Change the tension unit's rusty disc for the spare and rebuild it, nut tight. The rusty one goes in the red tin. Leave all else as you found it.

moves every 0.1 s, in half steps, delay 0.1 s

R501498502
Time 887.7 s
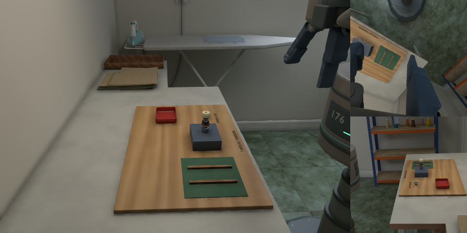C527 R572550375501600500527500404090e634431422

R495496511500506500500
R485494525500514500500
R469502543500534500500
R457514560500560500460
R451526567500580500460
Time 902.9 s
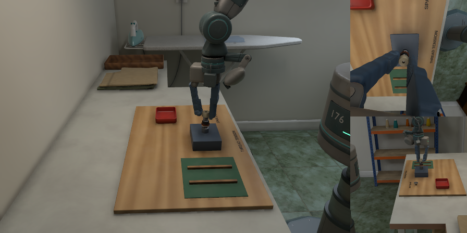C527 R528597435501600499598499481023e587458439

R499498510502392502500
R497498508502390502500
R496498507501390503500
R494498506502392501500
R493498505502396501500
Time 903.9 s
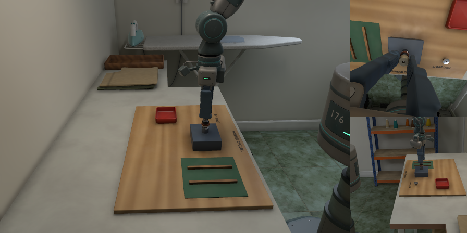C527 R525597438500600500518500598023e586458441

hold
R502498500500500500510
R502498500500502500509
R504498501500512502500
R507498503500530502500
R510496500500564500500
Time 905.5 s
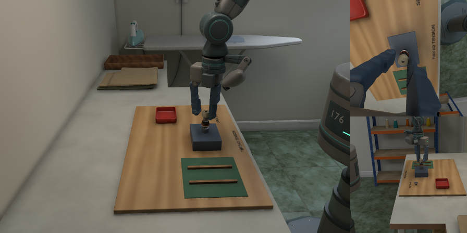C527 R527597433500600500578500438032e587457438

R491498492498612501500
R490498494500612500500
R488498496500614500500
R490498499498616501500
R490498503498616502500
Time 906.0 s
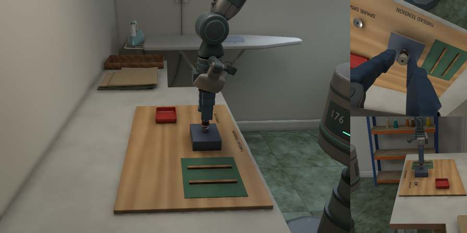C527 R525597432500600500497500400032e586459437

R489496506498616500500
R490496508500616500500
R494498509500616500500
R496498510500616500500
R498498513499616502500
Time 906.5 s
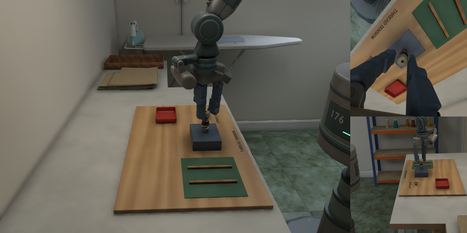C527 R522597434500600500407500464032e585460438

R500498515499616502500
R504496515500618500500
R505496512500614500500
R508498506500590500500
R510498502500562500468
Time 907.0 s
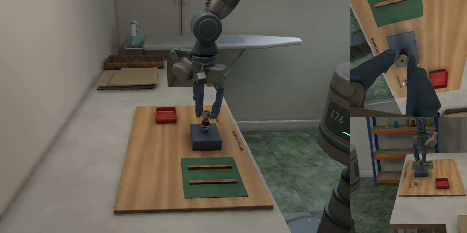C527 R522597437500600500415500553032e585460440

R507498500500532500500
hold
R504498499
R504498499500500500500
hold
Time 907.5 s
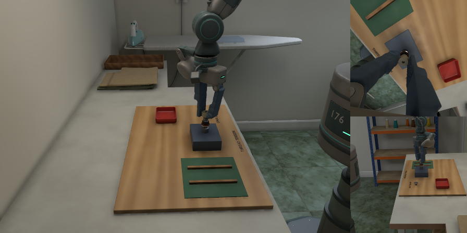C527 R523597438500600500428500570023e585460440

hold
R501498496500472500500
R500498494500442500500
R499498493500414500500
R501496490500396500500
R502498488502388499500
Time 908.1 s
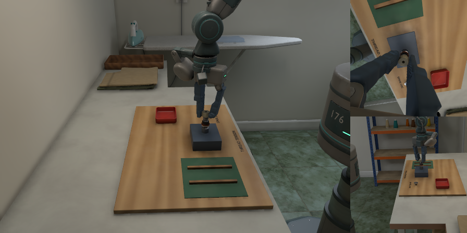C527 R522597436500600500405500530023e585460440

R504498489502388500500
R506498490500388500500
R508498492500388500500
R510496493500388500500
R511496495501388498500
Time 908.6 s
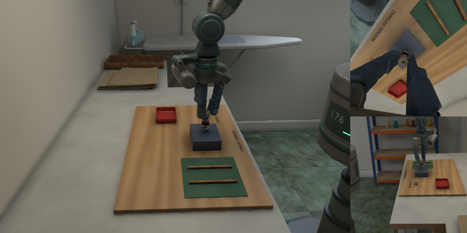C527 R523597434500600500419500442023e585460438

R513498496503388500500
R512498497503388501500
R513498500502388499500
R510498503502388500500
R510498505502390500500
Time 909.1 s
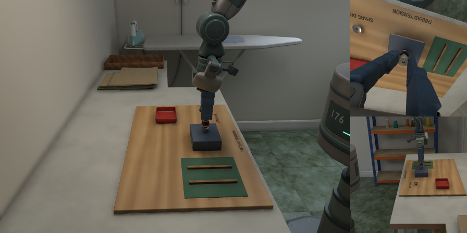C527 R525597433500600499507499400023e586458438

R509498507504390501500
R507498508504390500500
R505498509504390501500
R503498510501390502500
R501496511501392502500
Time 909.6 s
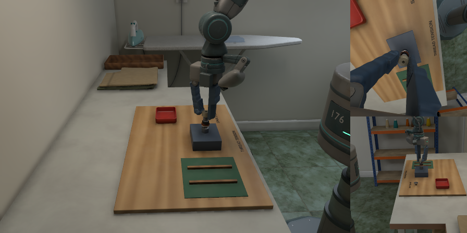C527 R528597434501600499588499453023e587458439

R499498511502392501500
R497498510502392502500
R495498510502390502500
R493496508501390503500
R493496505501392503500
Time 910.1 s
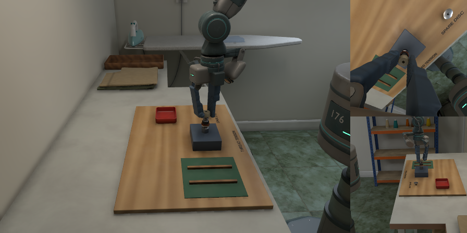C527 R527597437501600500588499548023e587458440

R492496503500396503500
R494496502500412503500
R496496500501436502500
R497496499501466502500
R500498498500488502500
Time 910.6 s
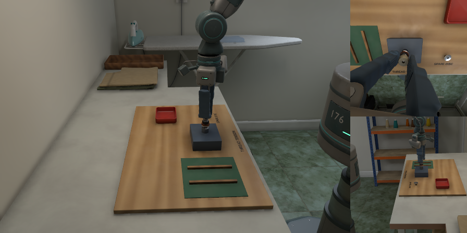C527 R525597438501600500520500598023e586458441

hold
hold
R502498498500500502510
R502498498500500502508
hold
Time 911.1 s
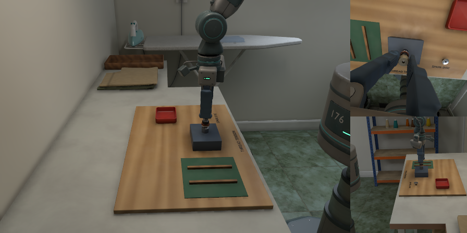C527 R525597438500600500517500599033e586458441

hold
R504498499500508500500
R504498501500520500500
R508496500498546500500
R512496497498580500500
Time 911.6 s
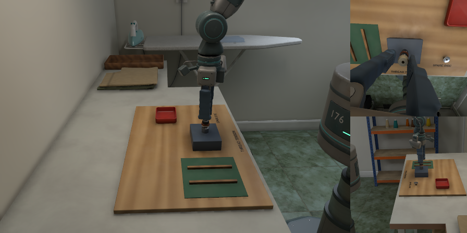C527 R526597439500600500527500596031e586458441

R513496494500604500500
R511498492500612500500
R511498488500612500500
R508498486499612502500
R505498485499612502500
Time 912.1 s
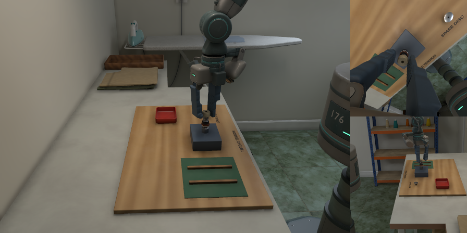C527 R528597437500600500594500534031e587457440

R502498486498612499500
R499496488498612500500
R496496488498612500500
R496498489500612500500
R494498490499612498500
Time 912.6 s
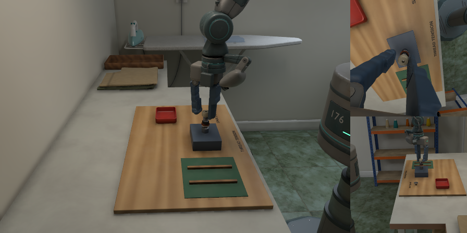C527 R527596433500600500578500438031e588457438

R492498491499612501500
R489498495499614502500
R490498498500614500500
R487498502498614500500
R488496504498616502500
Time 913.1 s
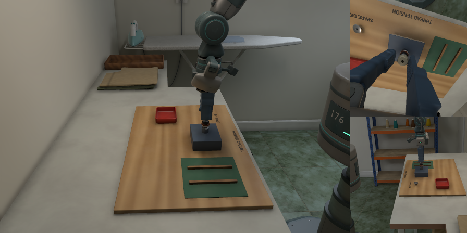C527 R524597432500600500476500403031e586459437

R489496507499616502500
R493498508500616500500
R495498509500616500500
R497498510500618500500
R500496513499618502500
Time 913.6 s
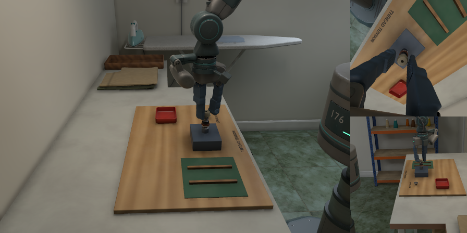C527 R521597434500600500403500474031e585460439

R502498515499616502500
R505498514498616500500
R508498509498602500500
R510496505500578500500
R509496499500548500469
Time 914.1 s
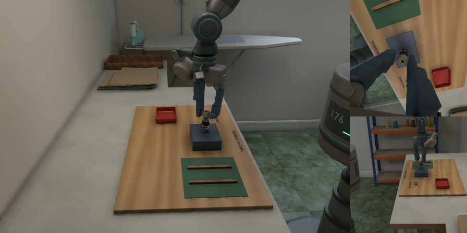C527 R522597438500600500422500563031e585460440

R506498498500520500500
hold
hold
hold
hold
R502498496500472500500
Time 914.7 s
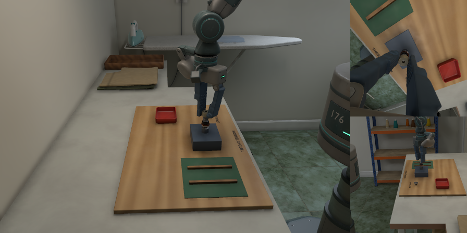C527 R523596438499600500428500569023e585459440

R500498494501442499500
R499498493502416499500
R501498490500398500500
R502498488500388500500
R504498489502388500500
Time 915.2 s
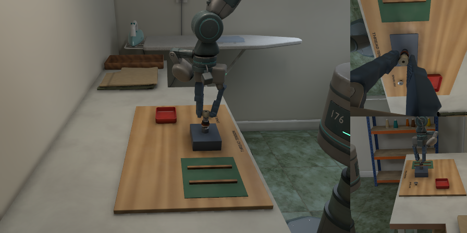C527 R522596436500600500400500510023e585460439

R506498490502388500500
R508498491500388500500
R510498491500386500500
R512498494501386498500
R512498495501388499500
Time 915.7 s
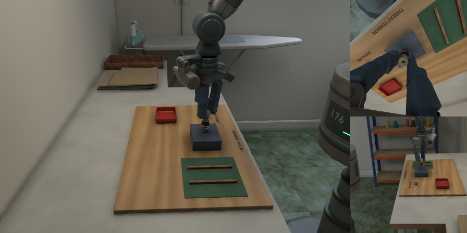C527 R523596433500600500432500426023e586459438

R512498497502388499500
R513498500502388499500
R512498502502390500500
R510498505502390500500
R509498507502390501500
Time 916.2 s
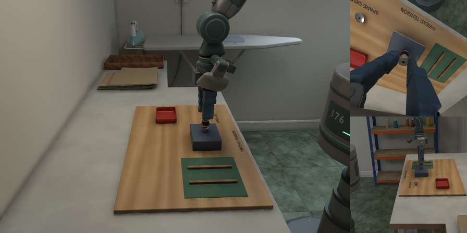C527 R526596433500600499527499404023e587458438

R507498508504390502500
R505498509503390503500
R503498510503390503500
R501498511504392503500
R499498511503392503500
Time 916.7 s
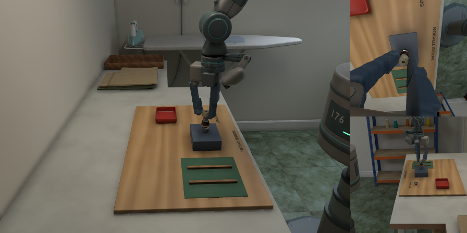C527 R528596435501600499596499471023e587457439

R497498510502392502500
R495498510502390502500
R493498508501390503500
R493498505501390503500
R492498503500394503500
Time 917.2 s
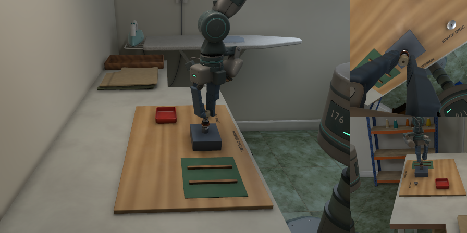C527 R527596437501600500576499565023e587458440

R494498502500414503500
R496498500501436502500
R497498499501466502500
R500498498500488502500
hold
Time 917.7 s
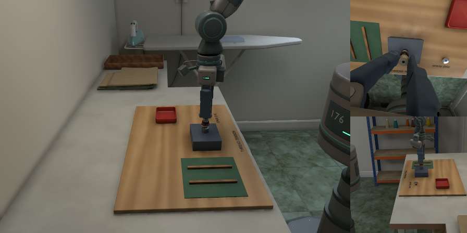C527 R525596438501600500518500598023e586458441

hold
R502498498500500502510
R502498498500502502508
hold
R502498498
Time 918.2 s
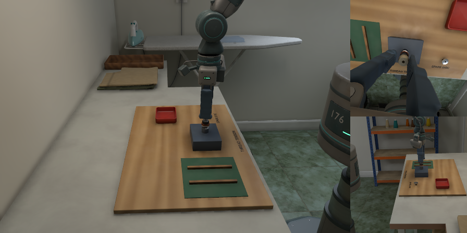C527 R525596439500600500518500598031e586458441

R502498500498506500500
R504498501498518500500
R508498500500546500500
R512496497500580500500
R513496494500604500500
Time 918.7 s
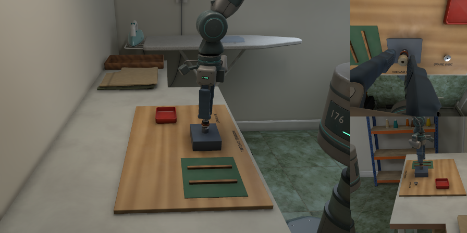C527 R526596439500600500533500594031e587458441

R513498491500612500500
R511498488498612501500
R508498486499612502500
R504496487500612500500
R502498486498612499500
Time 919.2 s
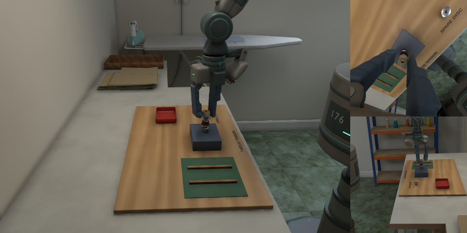C527 R528596436500600500597500525031e588457440

R499498486498612500500
R496498488498612500500
R494496489500612500500
R494498490500612500500
R492498491499612501500
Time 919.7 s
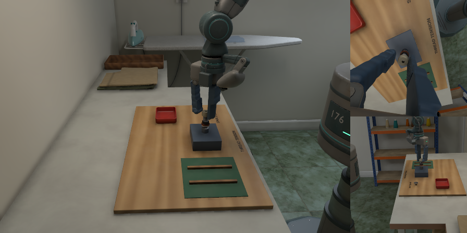C527 R527596433500600500564500423031e587458438

R489498495499614502500
R488496497497614501500
R490498500498614500500
R490498504498616500500
R489496507500616500500
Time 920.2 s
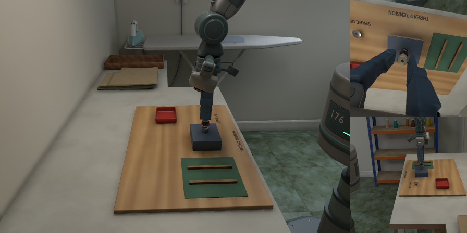C527 R524596432500600500476500403031e586459437

R491496509500616500500
R495498509500616500500
R498498512499618502500
R500498513499618502500
R502496515500618500500
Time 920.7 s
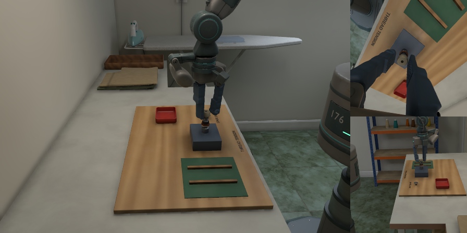C527 R521596435500600500401500484031e585460439

R503498514500616500500
R508498509500602500500
R510498505500576500500
R509496499500548500469
hold
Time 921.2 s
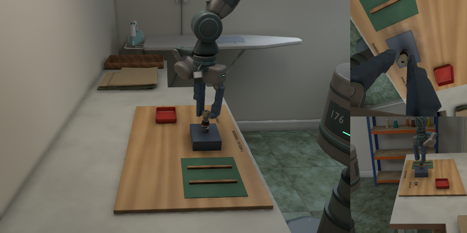C527 R522596438500600500422500563031e585460440

hold
hold
R503498500500500500500
hold
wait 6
R501498499500472500500
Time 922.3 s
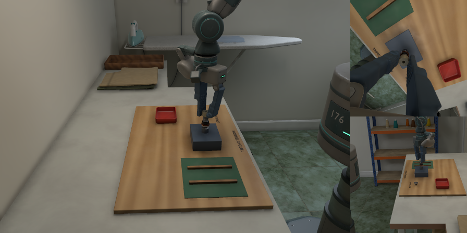C527 R523596437500600500428500570022e585459440

R500498497500442500500
R499498493500414500500
R499498491500398500500
R502498490500388500500
R504498491500386500500
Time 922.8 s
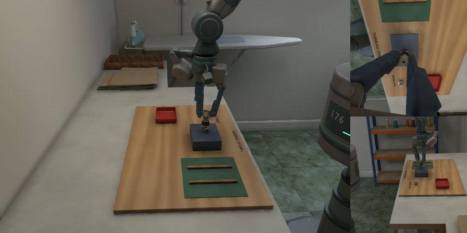C527 R522596436500600500402500520022e585460440

R506498490500386500500
R508498492502388500500
R510496493502388501500
R511496495501388498500
R513496496501388499500
